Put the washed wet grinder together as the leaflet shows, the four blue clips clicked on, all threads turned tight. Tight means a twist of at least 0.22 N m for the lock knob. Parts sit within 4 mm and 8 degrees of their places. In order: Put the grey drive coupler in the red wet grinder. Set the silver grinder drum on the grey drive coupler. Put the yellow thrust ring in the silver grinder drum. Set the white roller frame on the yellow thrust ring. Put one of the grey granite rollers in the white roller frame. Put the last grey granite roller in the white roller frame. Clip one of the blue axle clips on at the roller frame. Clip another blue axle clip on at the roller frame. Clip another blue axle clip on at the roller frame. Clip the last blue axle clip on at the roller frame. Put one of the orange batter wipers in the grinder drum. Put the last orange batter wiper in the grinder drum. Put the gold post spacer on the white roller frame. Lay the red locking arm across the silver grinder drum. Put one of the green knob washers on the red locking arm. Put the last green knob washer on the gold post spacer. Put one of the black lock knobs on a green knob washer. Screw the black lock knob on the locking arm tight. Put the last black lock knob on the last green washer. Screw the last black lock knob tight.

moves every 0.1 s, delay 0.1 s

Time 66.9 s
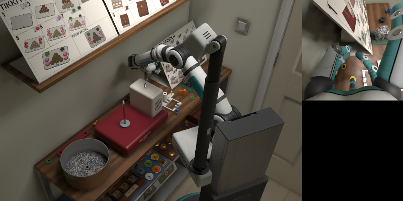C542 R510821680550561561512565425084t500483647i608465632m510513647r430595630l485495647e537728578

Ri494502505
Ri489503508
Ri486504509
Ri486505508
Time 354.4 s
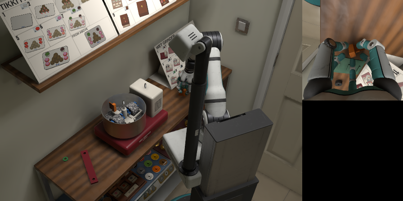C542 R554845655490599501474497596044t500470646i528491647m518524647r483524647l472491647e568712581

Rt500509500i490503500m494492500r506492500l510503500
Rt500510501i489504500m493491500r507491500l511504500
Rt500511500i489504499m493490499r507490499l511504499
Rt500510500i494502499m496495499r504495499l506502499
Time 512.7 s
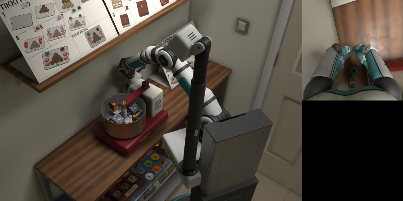C542 R481839655525590537479542412084t500484647i515495647m510513647r431594630l484495647e525724573

R501511500
R502506499
hold
R506498502
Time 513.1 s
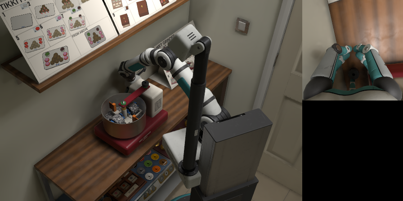C542 R482845655525590537479542412084t500484647i515495647m510513647r431594630l484495647e524727574

R510498505
R513499506
R514499507
R514499507
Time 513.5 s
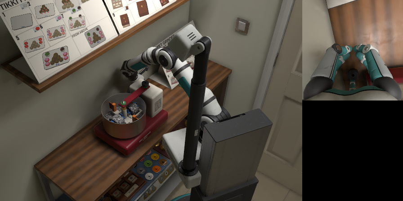C542 R486844658524590537479542412084t500484647i515495647m510513647r431595630l484495647e525726575

R515499506
R515499506
R514499507
R512499506
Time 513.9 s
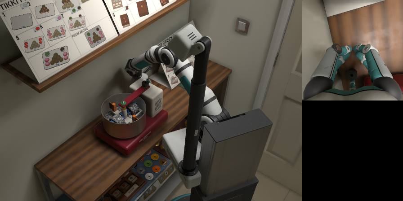C542 R492844661524590537479542412084t500484647i515495647m510513647r431595630l484495647e528725576

R510499504
R506498502
hold
hold
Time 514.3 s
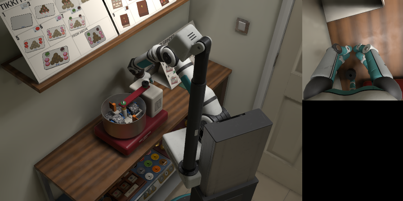C542 R495844663524590537479542412084t500484647i515495647m510513647r431595630l484495647e530725577

hold
hold
hold
hold
R498499503
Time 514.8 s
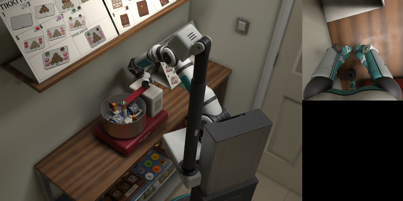C542 R495844663525590537479542412084t500484647i515495647m510513647r431595630l484495647e530725577

R495499507500499501500
R495499507
R497499506
R498499503
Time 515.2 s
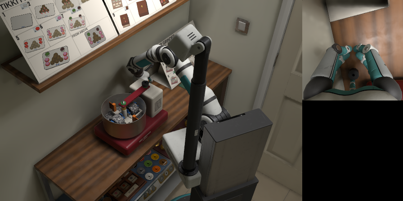C542 R493844665524590537480542411084t500484647i515495647m510513647r431595630l484495647e529726578

R501499501
R508499501
R514499503
R517499504
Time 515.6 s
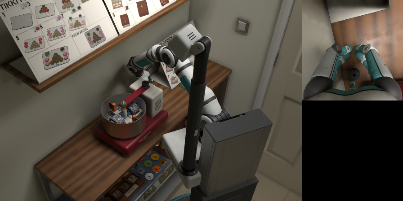C542 R493844666524590537480542411084t500484647i515495647m510513647r431595630l484495647e529727579

R518498504
R518499504
R518499505
R516499504
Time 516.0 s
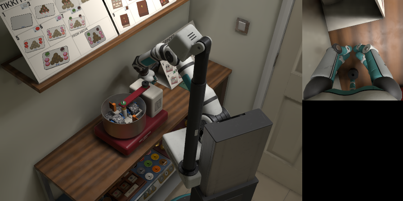C542 R501844669523590537480542411084t500484647i515495647m510513647r431595630l484495647e533725580

R514499503
R508499502
R503498500
hold
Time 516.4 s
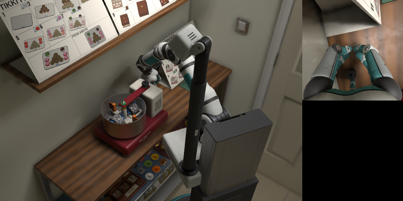C542 R505844670523590537480542411084t500484647i515495647m510513647r431595630l484495647e535724581

hold
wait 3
R500488499
R499476498
R498467498
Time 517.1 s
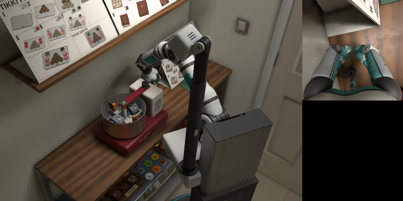C542 R505843670524590537480542411084t500484647i515495647m510513647r431595630l484495647e536723580

R498465498
R499469498
R499477498
R500487499
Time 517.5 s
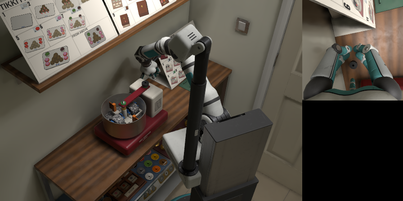C542 R504827669523590537480542411084t500484647i515495647m510513647r431595630l484495647e538717575

hold
hold
hold
R502502495499504501500t500490500i510497500m506508500r516479516l490496500
R502505490497507502500t500486500i513495500m508511500r547435519l487495500
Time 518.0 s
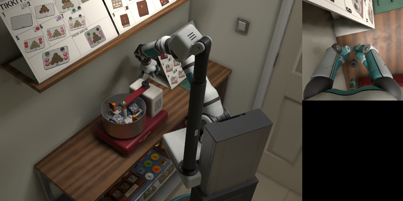C542 R504826669524590537480542411084t500484647i515495647m510513647r431595630l484495647e539716574

R502507488496508503500t500485500i515495500m509513500r545439514l485495500
R502506489495508504500t500489500i512496500m507510500r531458501l488496500
R502505490495508504500
R502505491495508504500
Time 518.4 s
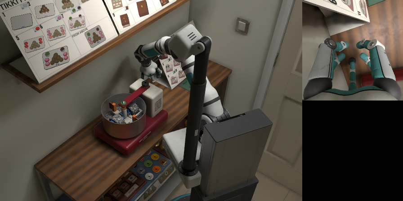C542 R504829664524593529468536412055t500467647i530490647m519526647r475534649l470490646e539716575

R502505491496509504500m501502500
R503505492496509505500
R503505492496509505500
R502505492496508505500
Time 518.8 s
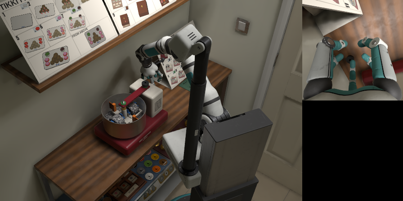C542 R504831661521595521456529415056t500465647i534489647m521529647r479530647l466489646e539717576

R502505491496508505500
R502505491496509505500
R502505491496509505500
R502505491497508505500
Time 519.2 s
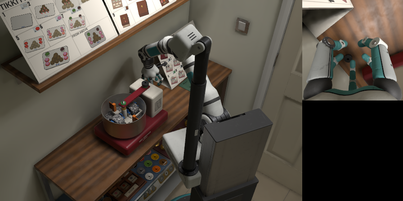C542 R505834657516598512442519421056t500465647i534489647m521529647r479529647l466489646e541717577

R502506490497508505500
R501507489497508505500
R500509488497508505500
R498510488497508505500
